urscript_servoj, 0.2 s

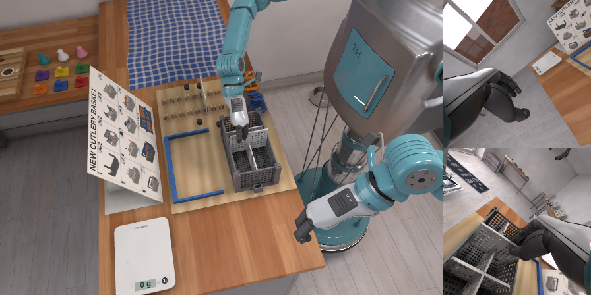R joints 76 31 -95 87 97 -37 -29, 474 -30 150, 3 10 -99, 24 96 11, 0, tips 16 40 124, 24 52 126, 5 55 125. L joints 87 73 -64 105 76 -80 30, 480 390 393, 0 0 -100, -100 1 0, 40, tips 15 -19 124, 21 -74 125, 4 -74 125. Torso joints 496. Base. Camera 706 564 1027, -15 -54 -83, -94 34 -5
servoj([1.3287, 0.5343, -1.6543, 1.5181, 1.6941, -0.6427, -0.5068]) # right
rq_move(255) # right
set_thumb([0.016, 0.040, 0.124]) # right
set_index([0.024, 0.052, 0.126]) # right
set_middle([0.005, 0.055, 0.125]) # right
servoj([1.5219, 1.2727, -1.1089, 1.8298, 1.3249, -1.3932, 0.5239]) # left
rq_move(149) # left
set_thumb([0.015, -0.019, 0.124]) # left
set_index([0.021, -0.074, 0.125]) # left
set_middle([0.004, -0.074, 0.125]) # left
set_torso([0.496])
set_base([0.000, 0.000, 0.0000])

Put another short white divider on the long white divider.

servoj([1.3406, 0.5371, -1.6843, 1.5403, 1.6210, -0.6091, -0.4058]) # right
set_thumb([0.019, 0.062, 0.114]) # right
set_index([0.019, 0.038, 0.119]) # right
set_middle([0.005, 0.047, 0.122]) # right
